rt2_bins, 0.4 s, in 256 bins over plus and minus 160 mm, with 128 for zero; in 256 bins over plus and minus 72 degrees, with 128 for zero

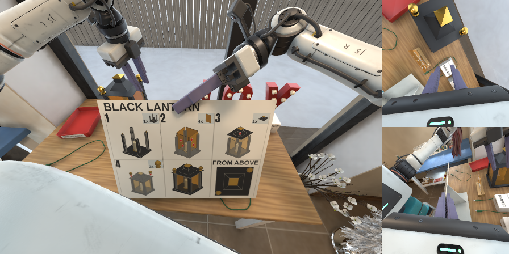R 355 142 294, -56 66 -50, 81 32 -49, 3. L 494 369 233, 25 5 -97, 97 -7 25, 34. Base. Head 21 48. Camera 143 29 487, 62 24 -74, 37 -93 0

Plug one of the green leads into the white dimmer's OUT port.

0 148 55 124 128 128 125 255 117 97 102 117 143 178 186 128 128 128 128 128
